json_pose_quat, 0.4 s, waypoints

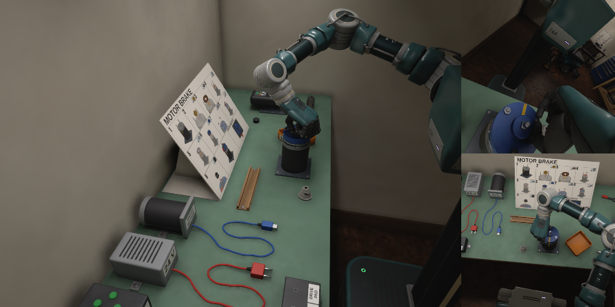R 445 -10 140, 0 -1 -100, -98 21 0, 0, tips 17 35 106, 20 56 108, 6 44 67, -10 41 60, -21 40 54. Base. Camera 422 813 682, 23 -77 -59, -96 -26 -4
{"arm": {"position": [0.445, -0.010, 0.140], "rotation": [0.005, 0.630, -0.776, 0.005], "gripper": 0.000, "thumb": [0.017, 0.035, 0.106], "index": [0.020, 0.056, 0.108], "middle": [0.006, 0.044, 0.067], "ring": [-0.010, 0.041, 0.060], "little": [-0.021, 0.040, 0.054]}, "base": [0.000, 0.000, 0.000]}

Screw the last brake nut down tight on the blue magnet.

{"arm": {"position": [0.446, -0.010, 0.139], "rotation": [0.004, 0.590, -0.808, 0.004], "gripper": 0.003, "thumb": [0.017, 0.032, 0.106], "index": [0.018, 0.058, 0.108], "middle": [0.006, 0.044, 0.069], "ring": [-0.009, 0.041, 0.060], "little": [-0.021, 0.039, 0.055]}}
